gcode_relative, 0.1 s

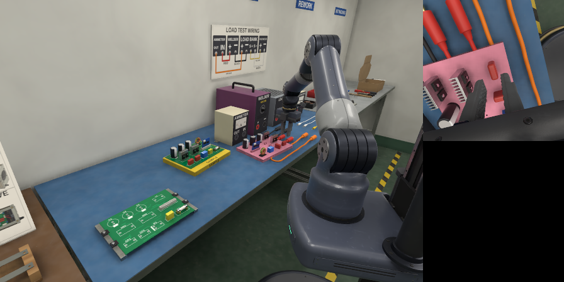R 152 -565 86, 0 -1 -100, -80 59 0, 24. Base. Camera 285 620 540, 19 -89 -41, -98 -21 1

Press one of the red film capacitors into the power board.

G91 G1 X0.5 Y-0.3 Z-12.2 A0.0 B0.0 C-0.2 S23.5
